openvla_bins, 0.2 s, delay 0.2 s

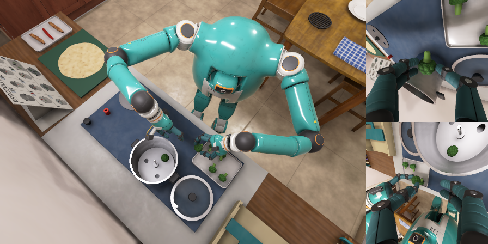R -37 57 816, 40 52 76, -78 -24 57, 53, tips 0 -36 145, 12 35 147, -12 35 147. L 78 114 893, -62 19 76, 40 91 10, 33, tips 0 26 145, 12 -24 146, -12 -26 147. Base. Camera 1028, 4 -40 -92

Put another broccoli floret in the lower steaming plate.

136 126 133 122 131 122 108 128 128 128 128 128 128 128 128 128 117 116 120 95 119 180 38 128 130 129 128 126 129 128 127 128 128 128 128
